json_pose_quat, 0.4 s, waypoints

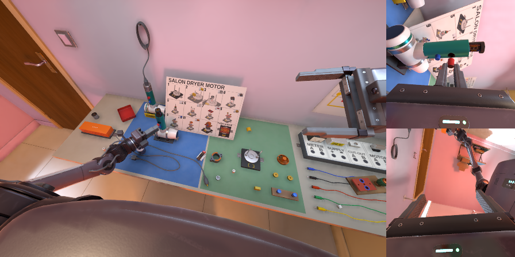R 381 -164 553, -5 98 -19, -93 -11 -34, 110. L 505 290 164, 85 -52 -10, 0 -20 98, 13. Base. Camera 125 16 756, 57 12 -81, 21 -98 0
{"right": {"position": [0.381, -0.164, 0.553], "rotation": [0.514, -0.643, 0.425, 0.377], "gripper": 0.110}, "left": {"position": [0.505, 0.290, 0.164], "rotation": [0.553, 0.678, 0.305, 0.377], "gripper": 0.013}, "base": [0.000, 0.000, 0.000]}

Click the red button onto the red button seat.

{"right": {"position": [0.382, -0.164, 0.554]}, "left": {"position": [0.524, 0.288, 0.164], "rotation": [0.552, 0.677, 0.305, 0.379], "gripper": 0.008}}
